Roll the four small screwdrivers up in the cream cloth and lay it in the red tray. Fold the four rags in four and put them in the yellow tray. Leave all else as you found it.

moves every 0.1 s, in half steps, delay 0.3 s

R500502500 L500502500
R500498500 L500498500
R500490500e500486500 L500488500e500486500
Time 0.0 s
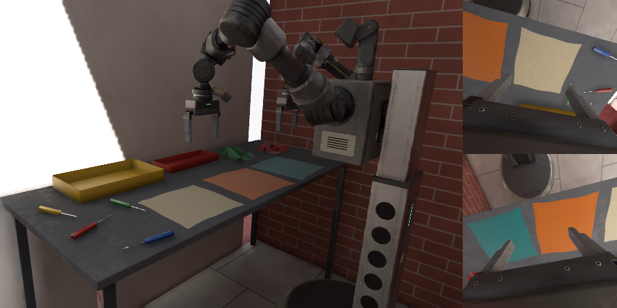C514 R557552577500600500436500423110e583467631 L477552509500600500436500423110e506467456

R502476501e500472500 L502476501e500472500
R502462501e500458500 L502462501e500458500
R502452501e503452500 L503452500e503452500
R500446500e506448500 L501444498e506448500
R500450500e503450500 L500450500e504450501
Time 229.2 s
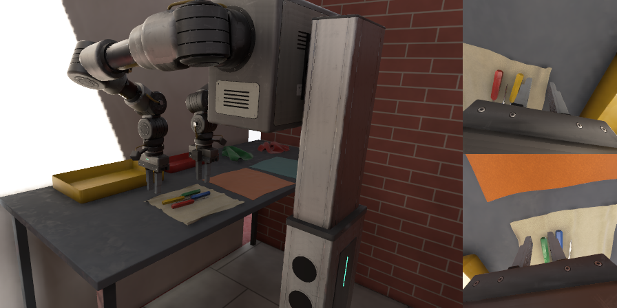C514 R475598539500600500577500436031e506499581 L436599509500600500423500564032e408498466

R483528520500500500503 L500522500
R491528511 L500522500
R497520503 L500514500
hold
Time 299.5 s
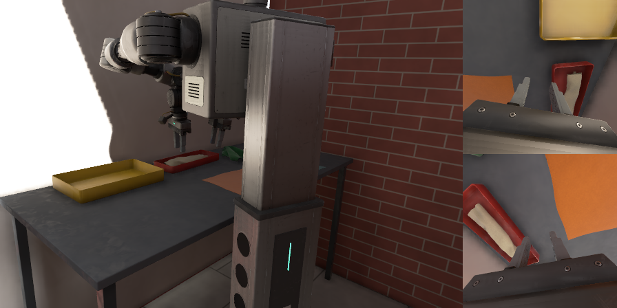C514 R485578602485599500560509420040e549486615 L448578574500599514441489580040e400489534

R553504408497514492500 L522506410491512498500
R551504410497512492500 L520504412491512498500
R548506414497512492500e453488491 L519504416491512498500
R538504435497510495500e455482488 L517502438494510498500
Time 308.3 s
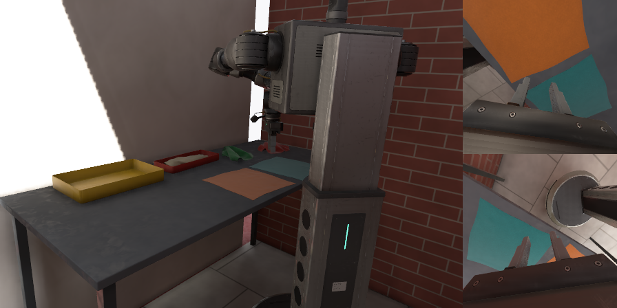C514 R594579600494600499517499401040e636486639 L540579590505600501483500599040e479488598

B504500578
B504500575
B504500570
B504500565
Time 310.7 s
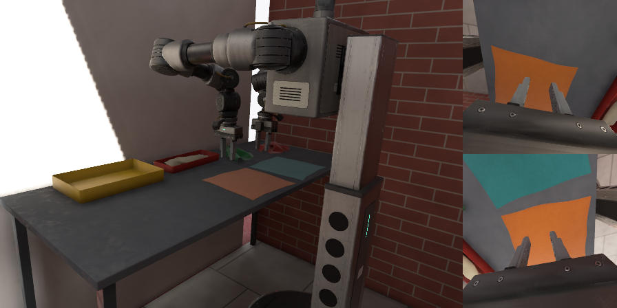C514 R535579594496600495573500431040e549487651 L498579553503600504427500569040e445488527

R512562492 L510562498
R511560491 L511560499
R511562491503502500500 L513562498
R509562492 L513562498
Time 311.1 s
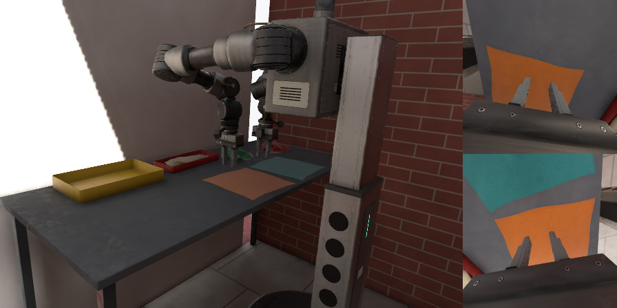C514 R536588593497600496573499432037e549494650 L500588553503600503427500569037e447493529

R509562492 L510562498499502502500
R510558495501500498500 L507558498
R505544497 L504544501500500500500
R501528498 L501528498
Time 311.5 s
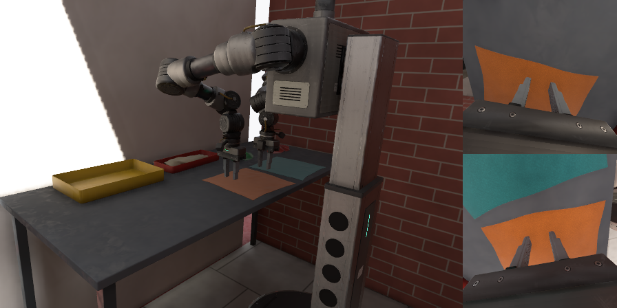C514 R538600591497600497572500431037e550505648 L502600552503600503427500569037e449504529

L500514500
R500506500
hold
hold
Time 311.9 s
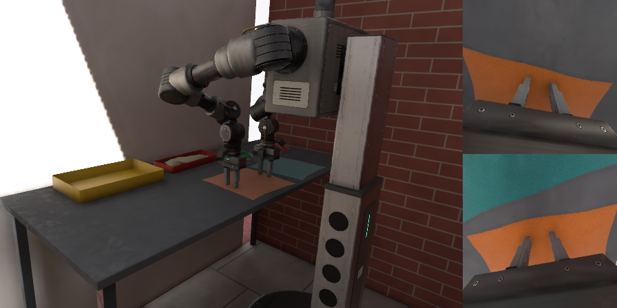C514 R539608590498600498572500431037e552513647 L503608552503600502428500569037e451512528

hold
R500504500 L500504500
L500506500
R500506500 L500506500
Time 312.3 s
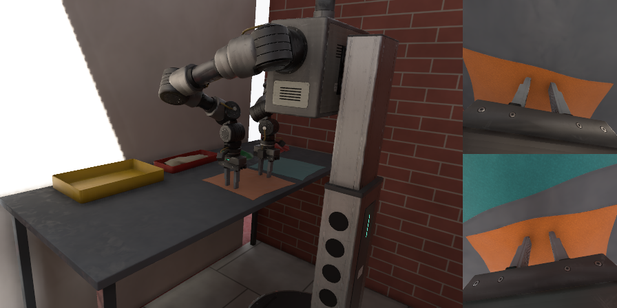C514 R539608590498600498572500431037e552513647 L503608552503600503428500569037e451512528

R500506500500500500494 L500506500500500500492
hold
hold
R500506500500500500497
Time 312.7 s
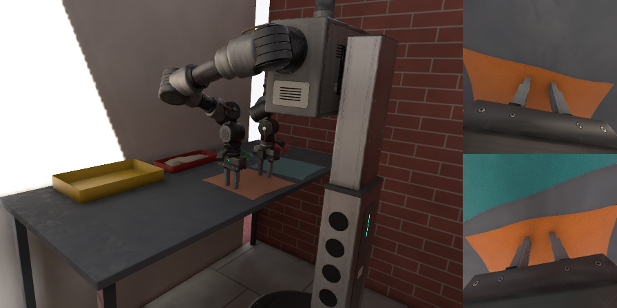C514 R539608590498600498572500431037e552514647 L503608552503600503428500569037e451512528

hold
hold
R500506500500500500496 L500506500500500500495
hold
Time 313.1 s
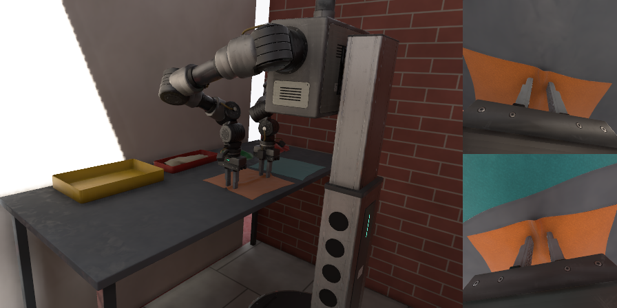C514 R539608590498600498572500431028e552514647 L503608552502600503428500569029e451512528

hold
hold
R500506500499500502494 L498506499500500500494
hold
hold
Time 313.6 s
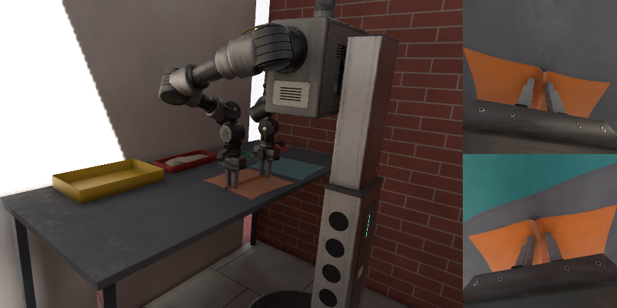C514 R539608590498600498572500431024e552514646 L503608552502600503428500569024e451512528

hold
R500506500500500500494 L500506500498500499494
hold
hold
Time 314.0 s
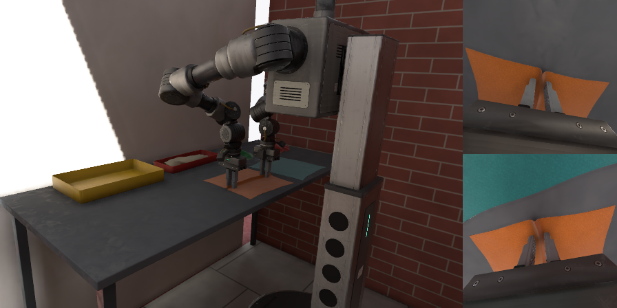C514 R539608590497600498572500431018e553514647 L503608552502600503428500569018e451512528

hold
R500504500500500500494 L500506500500500500494
R500506500500500500494 L500506500500500500494
R499506502500500500495 L500506497500500500495
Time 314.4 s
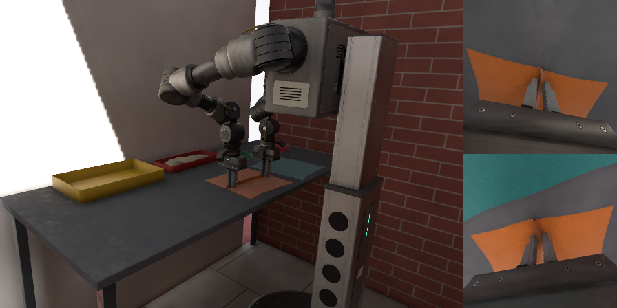C514 R539608590497600498572500431012e553514647 L503608552503600502428500569013e451512528

hold
hold
hold
hold
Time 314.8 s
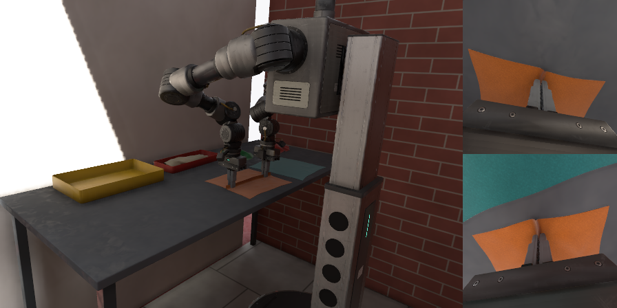C514 R539608590497600498572500431002e552514647 L503608552502600503428500569002e451512528

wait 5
R500494500 L500496500
R499480502 L498482499
R499462502 L500462500
R500448500 L501448498
R502440501 L500442500
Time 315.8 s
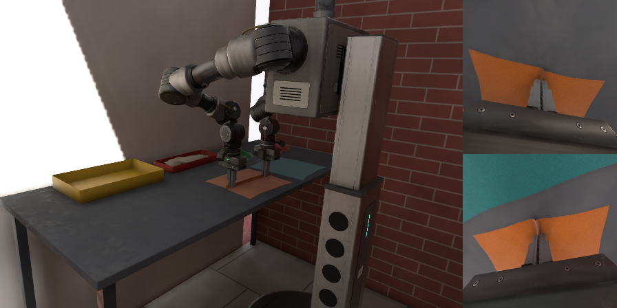C514 R539607590497600498572500431002e552514647 L503607552503600503428500569002e451512528

R502440501 L500442500
R500442500 L498442499
R500442500 L498440499e498440514
R500442500e482436500 L498442499e503428518
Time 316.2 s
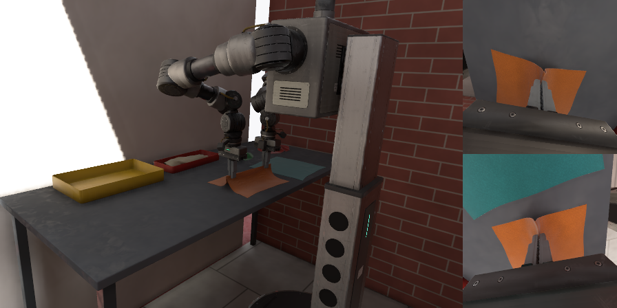C514 R539597591497600498572500431002e550506648 L503597552503600503428500569002e450505529

R500442500e480422496 L500442500e503418521
R500442500500498497500e480414493 L501442498e501424511
R500444500e487422494 L501444498
R501458498e495448496 L500460500
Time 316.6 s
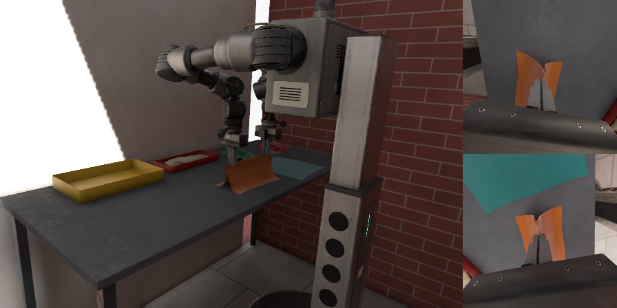C514 R539584591497600498572500431002e547495648 L503584552502600503427500569002e449493532

R501476498e498470499 L499476502
R500490500e498486499 L500490500
Re500494500 L500498500
hold
